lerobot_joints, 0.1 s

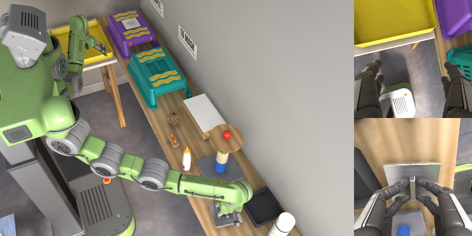R joints 38 47 20 29 145 125 -68, 564 -520 37, 3 17 -99, -98 20 0, 12, tips 18 -13 147, 18 15 146, -18 12 147, -18 -13 147. L joints 61 -19 82 68 117 152 -138, 298 576 160, 14 24 -96, 96 -26 8, 126, tips 18 74 147, 18 -74 147, -18 -74 147, -18 74 147. Torso joints 571. Base. Camera 161 -917 1256, 27 59 -76, 91 -41 0
{"right_j1.pos": 37.6, "right_j2.pos": 46.5, "right_j3.pos": 20.3, "right_j4.pos": 29.5, "right_j5.pos": 145.0, "right_j6.pos": 125.2, "right_j7.pos": -68.4, "right_grip.pos": 10, "right_thumb_x.pos": 18.2, "right_thumb_y.pos": -13.4, "right_thumb_z.pos": 146.6, "right_index_x.pos": 18.4, "right_index_y.pos": 14.8, "right_index_z.pos": 146.4, "right_middle_x.pos": -18.4, "right_middle_y.pos": 12.5, "right_middle_z.pos": 146.7, "right_ring_x.pos": -18.4, "right_ring_y.pos": -13.2, "right_ring_z.pos": 146.5, "left_j1.pos": 60.5, "left_j2.pos": -19.1, "left_j3.pos": 81.7, "left_j4.pos": 67.7, "left_j5.pos": 116.8, "left_j6.pos": 152.1, "left_j7.pos": -138.4, "left_grip.pos": 100, "left_thumb_x.pos": 18.4, "left_thumb_y.pos": 74.0, "left_thumb_z.pos": 146.6, "left_index_x.pos": 18.4, "left_index_y.pos": -74.1, "left_index_z.pos": 146.5, "left_middle_x.pos": -18.4, "left_middle_y.pos": -74.1, "left_middle_z.pos": 146.5, "left_ring_x.pos": -18.4, "left_ring_y.pos": 74.1, "left_ring_z.pos": 146.5, "t1.pos": 570.7, "forward.pos": 0.0, "left.pos": 0.0, "turn_left.pos": 0.0}

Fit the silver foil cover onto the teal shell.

{"right_j1.pos": 37.6, "right_j2.pos": 46.6, "right_j3.pos": 20.1, "right_j4.pos": 29.4, "right_j5.pos": 145.1, "right_j6.pos": 125.1, "right_j7.pos": -68.4, "right_grip.pos": 0, "right_thumb_x.pos": 18.2, "right_thumb_y.pos": -10.0, "right_thumb_z.pos": 146.5, "right_index_x.pos": 18.4, "right_index_y.pos": 9.1, "right_index_z.pos": 146.4, "right_middle_x.pos": -18.4, "right_middle_y.pos": 11.5, "right_middle_z.pos": 146.7, "right_ring_x.pos": -18.4, "right_ring_y.pos": -9.9, "right_ring_z.pos": 146.5, "left_j1.pos": 60.5, "left_j2.pos": -19.1, "left_j3.pos": 81.7, "left_j4.pos": 67.7, "left_j5.pos": 116.8, "left_j6.pos": 152.1, "left_j7.pos": -138.4, "left_grip.pos": 100, "left_thumb_x.pos": 18.4, "left_thumb_y.pos": 74.0, "left_thumb_z.pos": 146.6, "left_index_x.pos": 18.4, "left_index_y.pos": -74.1, "left_index_z.pos": 146.5, "left_middle_x.pos": -18.4, "left_middle_y.pos": -74.1, "left_middle_z.pos": 146.5, "left_ring_x.pos": -18.4, "left_ring_y.pos": 74.1, "left_ring_z.pos": 146.5, "t1.pos": 570.6, "forward.pos": 0.0, "left.pos": 0.1, "turn_left.pos": 0.0}
